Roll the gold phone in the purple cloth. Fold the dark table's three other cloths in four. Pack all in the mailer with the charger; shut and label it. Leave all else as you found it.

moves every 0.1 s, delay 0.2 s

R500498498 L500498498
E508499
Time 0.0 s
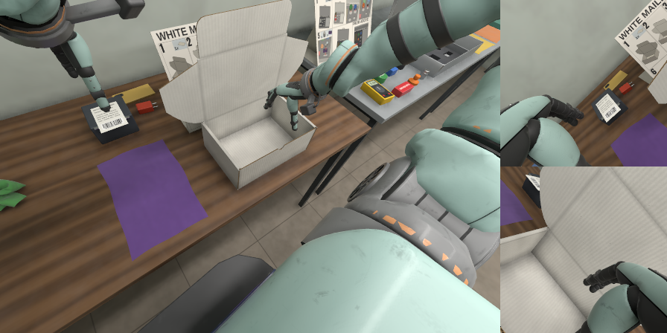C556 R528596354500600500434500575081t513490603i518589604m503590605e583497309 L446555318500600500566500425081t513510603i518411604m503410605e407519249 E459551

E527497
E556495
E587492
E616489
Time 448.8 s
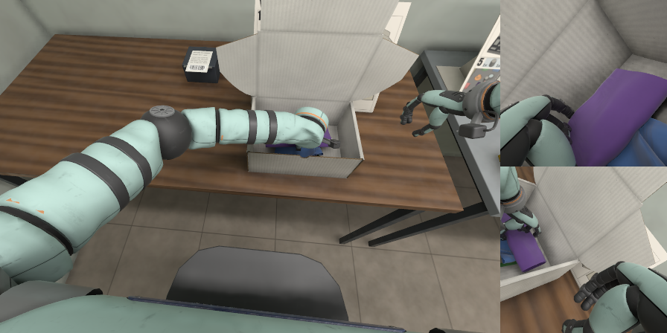C561 R588596327500600500471500596022t513522604i518557605m504557605e633536243 L535637349500600502491502400043t514495597i512416600m506463553e461576307 E506554

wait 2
L499499499
L499500499
L499501499
hold
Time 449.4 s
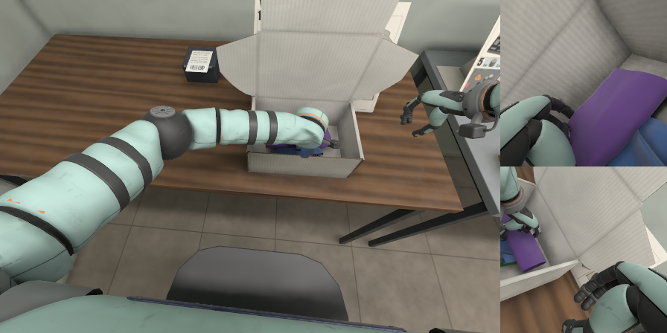C561 R588596327500600500471500596022t513522604i518557605m504557605e633536243 L535637349500600502491502400043t514495597i512416600m506463553e461576307 E506554

L500500499
L500501499
L499500499
hold
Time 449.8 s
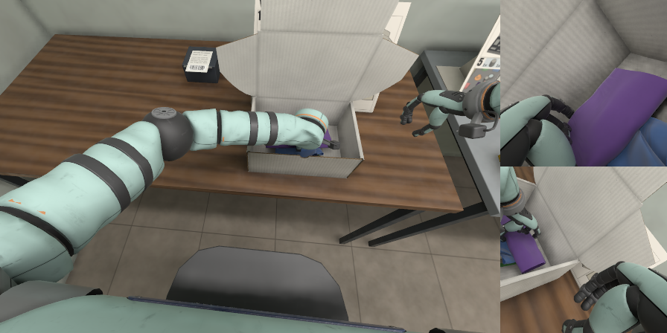C561 R588596327500600500471500596022t513522604i518557605m504557605e633536243 L535638349500600502491502400043t514495597i512416600m506463553e462577307 E506554

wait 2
L499498500t500492498
L499497500t500496503i501513503m500500502
L499496500t498505507i500503505m500500505
Lt496513506i501497504m499499506
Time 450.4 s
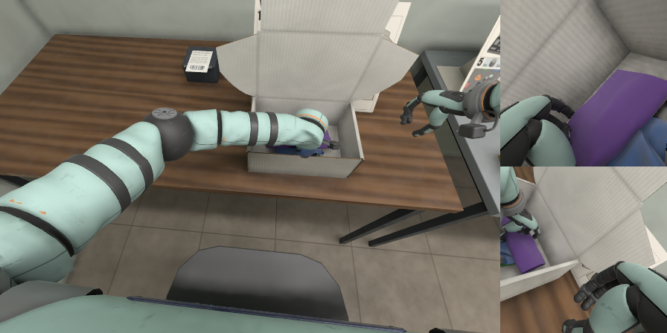C561 R588596327500600500471500596022t513522604i518557605m504557605e633536243 L535638349500600502491502400043t514495597i512416600m506463553e462577307 E506554

L499497499t501512504i501496503m500501507
L499497499t503512500i501494500m500501505
L499497500t502508499
L499497500t501506498
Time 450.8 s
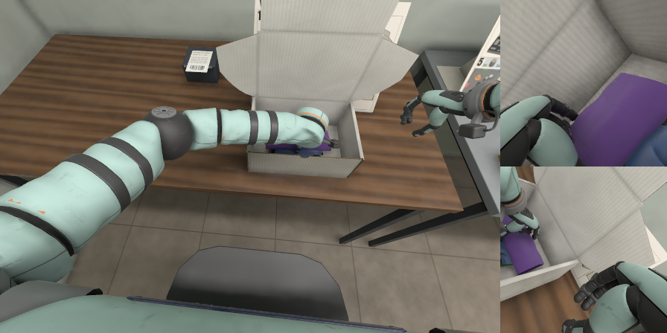C561 R588596327500600500471500596022t513522604i518557605m504557605e633536243 L535637349500600502491502400057t513507604i513412604m505463561e462576307 E506554

L499496499t499503499
L499496499t499501500
Lt499499501
Lt499498501
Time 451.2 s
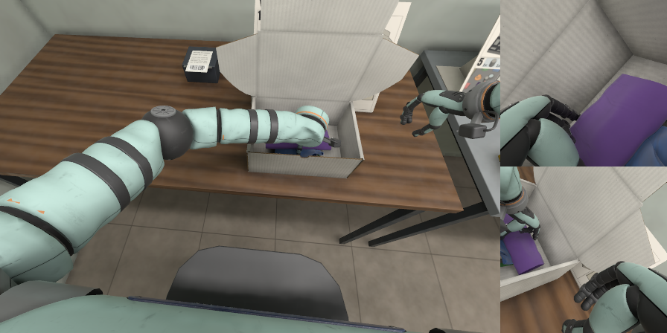C561 R588596327500600500471500596022t513522604i518557605m504557605e633536243 L535636350500600502491502400063t514513602i513410604m505464562e462576307 E506554

hold
hold
L499494499
L499488499
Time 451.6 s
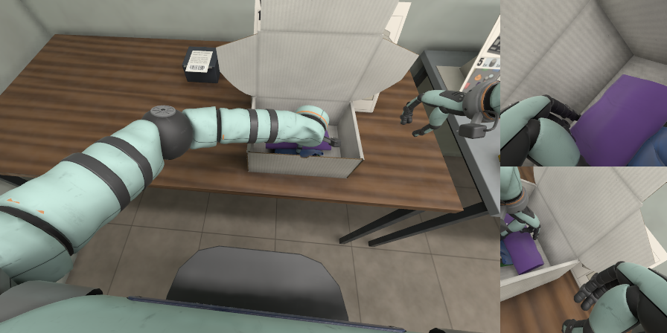C561 R588596327500600500471500596022t513522604i518557605m504557605e633536243 L535636350500600502491502400061t513511603i513410604m505464562e462576307 E506554

L499479499e497489506
L498472499e496485508
L497469499e495485507
L497468498
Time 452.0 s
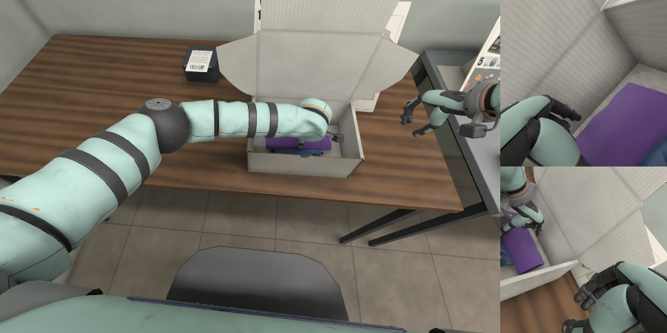C561 R588595327500600499471500596022t513522604i518557605m504557605e633536243 L535628349500600502491502400061t513511603i513410604m505464562e460571310 E506554

L495468496499500500500
L492468495
L490470494
L489472494
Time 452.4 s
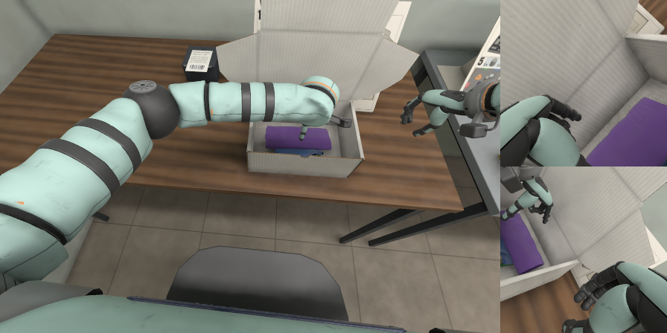C561 R588595327500600500471500596022t513522604i518557605m504557605e633536243 L533615348500600501491501400061t513511603i513410604m505464562e456565313 E506554

L491479495500500500500
L494486496
hold
L499497498
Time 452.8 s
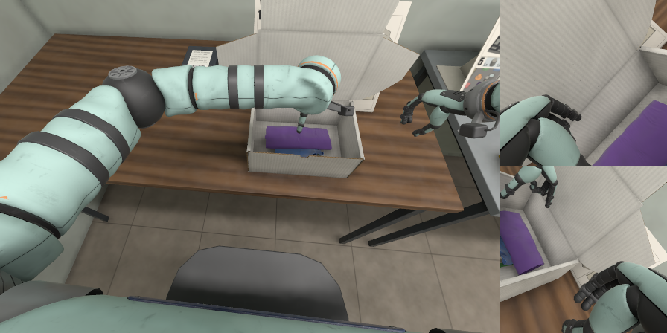C561 R588595327500600500471500596022t513522604i518557605m504557605e633536243 L530606346500600501491501400061t513511603i513410604m505464562e452561314 E506554

hold
hold
L493498499
L485497500
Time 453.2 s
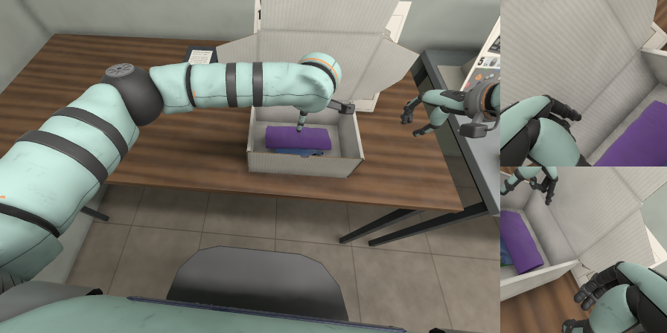C561 R588595327500600499471500596022t513522604i518557605m504557605e633536243 L530605346500600501491501400061t513511603i513410604m505464562e452561314 E506554

L474496500
L465496499499499500500e468496502
L459496500
L456495500500499500500
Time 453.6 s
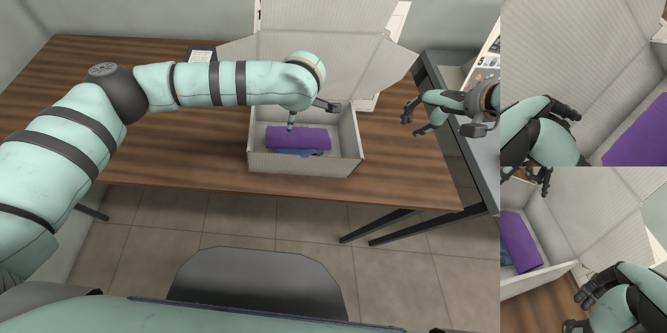C561 R588596327500600500471500596022t513522604i518557605m504557605e633536243 L519605346500600501491501400061t513511603i513410604m505464562e442561315 E506554

L455496500500499500500
L455497501499499500500
L456497502
L456498502499498501500
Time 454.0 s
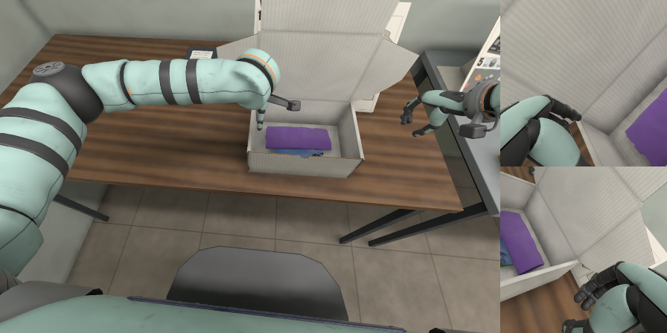C561 R589596327500600500471500596022t513522604i518557605m504557605e633536243 L500604347501600501492501400061t513511603i513410604m505464562e423560313 E506554

L456499502500497501500
L455500504500497500500
L455500506499497500500
L456501509500497500500
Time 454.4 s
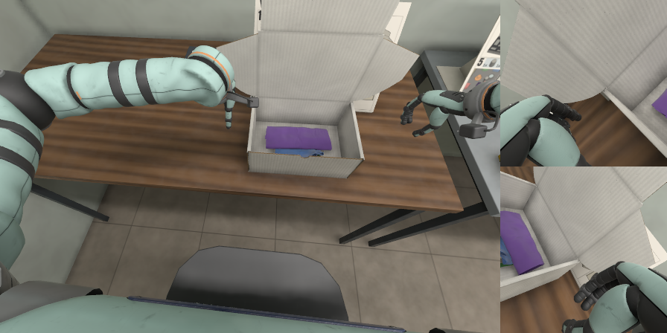C561 R589596327500600500471500596022t513522604i518557605m504557605e633536243 L481604348501600500496500400061t513511603i513410604m505464562e406558307 E506554

L456502511500497500500
L457502513500497501500
L458503514500497501500
L460503515500497500500
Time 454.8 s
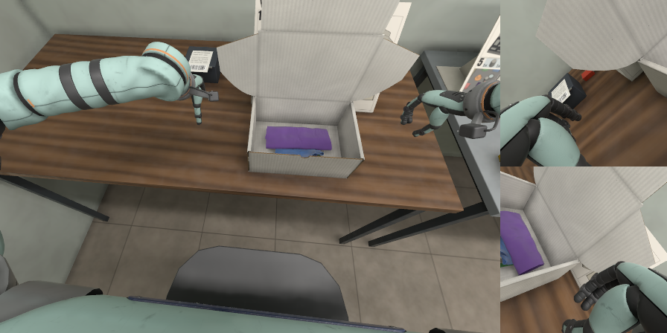C561 R589596327500600500471500596022t513522604i518557605m504557605e633536243 L459605354500600500501500400061t513511603i513410604m505464562e393556298 E506554

L463503517500497500500
L465503519500497500500
L466503523500497500500
L466503526501497500500
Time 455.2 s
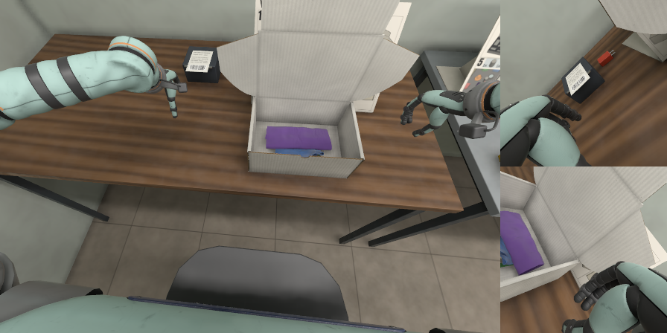C561 R589596327500600500471500596022t513522604i518557605m504557605e633536243 L445607361501600499505499400061t513511603i513410604m505464562e387555292 E506554

L468504529501497500500
L470505531501497500500
L473504532
L476504530500498501500
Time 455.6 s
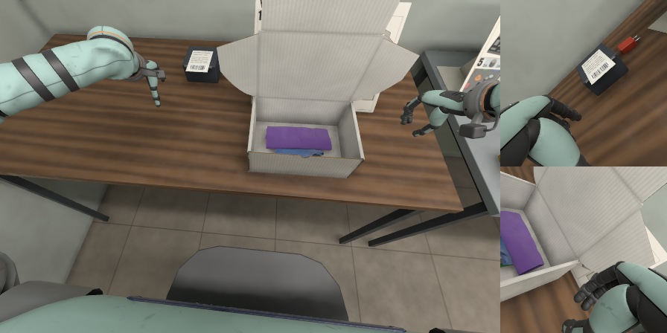C561 R589596327500600500471500596022t513522604i518557605m504557605e633536243 L429610376501600500509500400061t513511603i513410604m505464562e387556292 E506554

L484503522500498501500
L491501514501499500500
L496499506501499500500
hold
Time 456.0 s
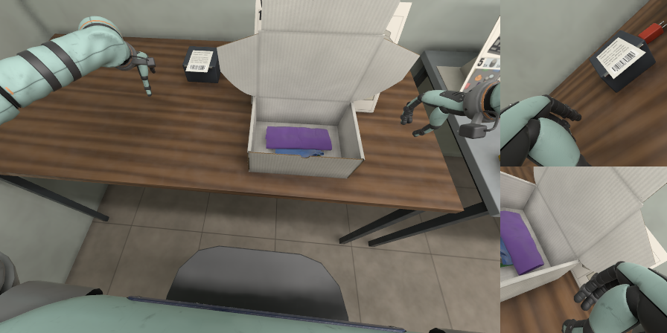C561 R589596327500600499471500596022t513522604i518557605m504557605e633536243 L423611385501600499511499401061t513511603i513410604m505464562e391558295 E506554

hold
hold
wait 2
L501499499
hold
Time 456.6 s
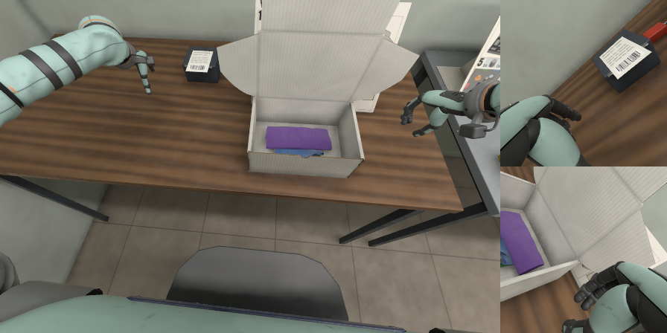C561 R589596327500600499471500596022t513522604i518557605m504557605e633536243 L422611385500600500512500401061t513511603i513410604m505464562e391558296 E506554

hold
hold
B503501496
B512503483
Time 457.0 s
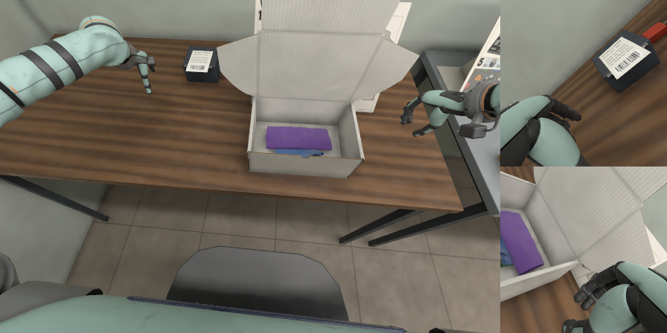C561 R589596327500600500471500596022t513522604i518557605m504557605e633536243 L423611385500600500512500401061t513511603i513410604m505464562e391558296 E506554

B524506465
R500501504500500500500 B534508450
B540509441
B543509438
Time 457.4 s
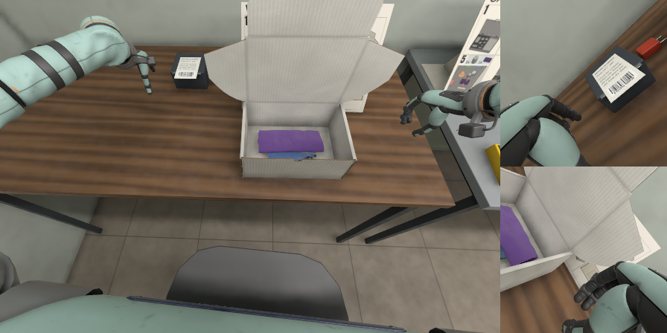C561 R589595328500600500471500596022t513522604i518557605m504557605e633537245 L423611386500600500512500401061t513511603i513410604m505464562e392559298 E506554

B541509441
B534507450
B524505464
B512503482
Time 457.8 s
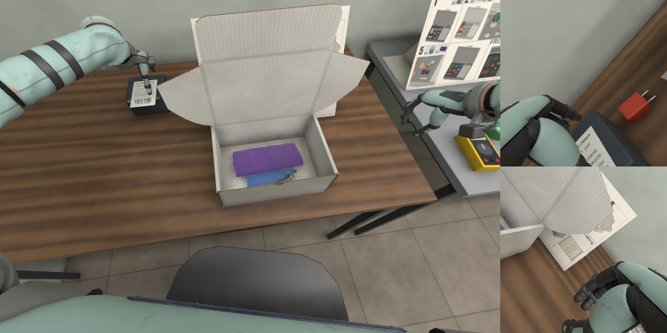C562 R589596326500600499471501596022t513522604i518557605m504557605e634536241 L423612384500600499512499401061t513511603i513410604m505464562e392558294 E506554

hold
hold
hold
hold
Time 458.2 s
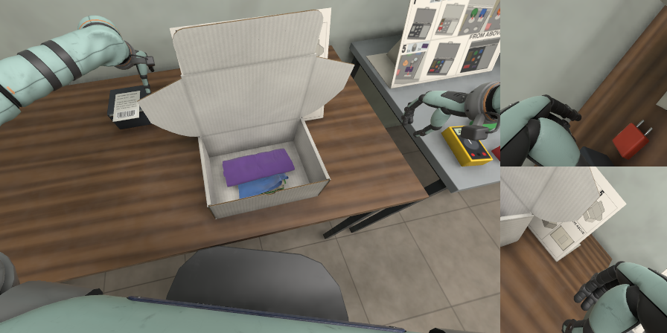C561 R589595326500600500471500596022t513522604i518557605m504557605e633535242 L423611385500600500512500401061t513511603i513410604m505464562e391558296 E506554

hold
hold
hold
hold
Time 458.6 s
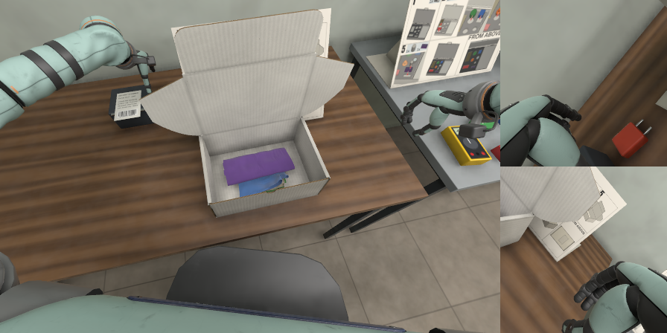C561 R589596327500600500471500596022t513522604i518557605m504557605e633536243 L423612385500600500512500401061t513511603i513410604m505464562e391558296 E506554

hold
hold
Lm500500502
Li501500500m499498513
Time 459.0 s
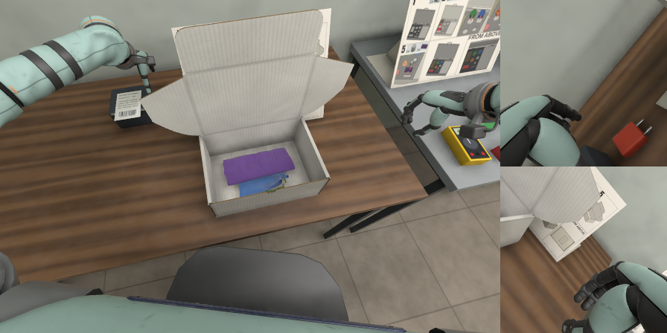C561 R589596327500600500471500596022t513522604i518557605m504557605e633536243 L423611385500600500512500401061t513511603i513410604m505464562e391558296 E506554

Li503500500m498487531
Li504500501m498460540
Lm499450530
Lm500463513
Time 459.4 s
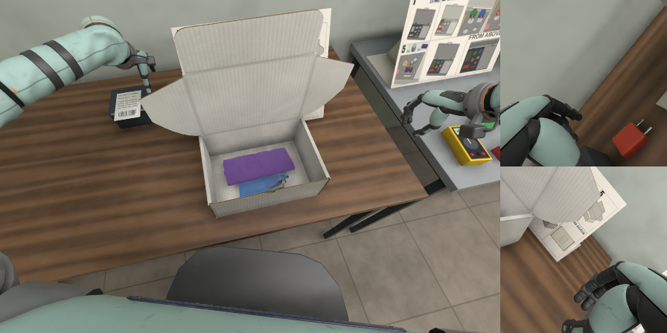C561 R589596327500600500471500596022t513522604i518557605m504557605e633536243 L423611385500600500512500401066t513511603i516411604m504453592e391558296 E506554

Lm500478501
Lm500491500
Lt500499500i500501500m500501500
L501500501t500494501i500507500m500510500
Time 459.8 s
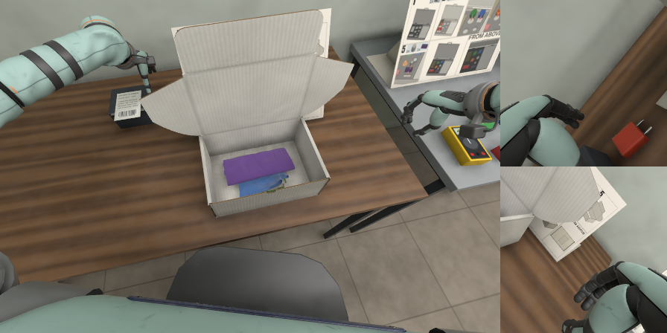C561 R589596327500600500471500596022t513522604i518557605m504557605e633536243 L423611385500600500512500401081t513511603i517412605m503413605e391558296 E506554

L504502504t500488501i500511500m500512500
L507507508t500492501m500505500
L509513511t500494500i501503499m500505500
L508516512t500495500i501502500m500503500
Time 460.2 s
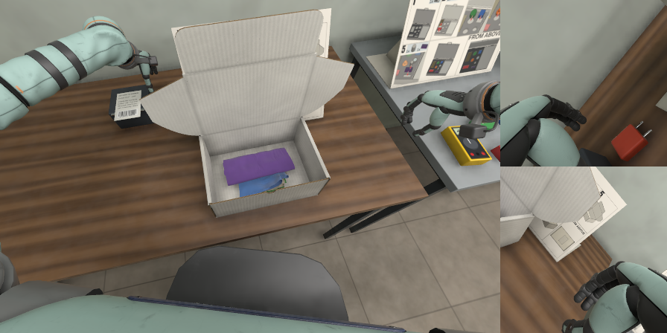C561 R589596327500600500471500596022t513522604i518557605m504557605e633536243 L425613388500600500512500401066t513501604i517423605m503422605e394560298 E506554

L506518511t500494501i500505501
L504520508t500499500i500502500m500501500
L501522505t500499500
L500523503
